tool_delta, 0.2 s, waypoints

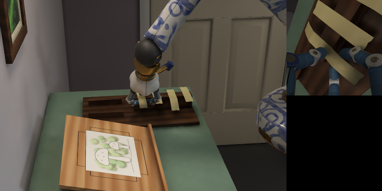R -7 606 1245, -7 82 57, 9 58 -81, 25, tips 0 -22 146, 17 10 146, -18 10 146. Camera 1472, 0 43 90, 100 1 0

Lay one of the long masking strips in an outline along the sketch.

R499501495500500500494t500503500i497498501m503498500
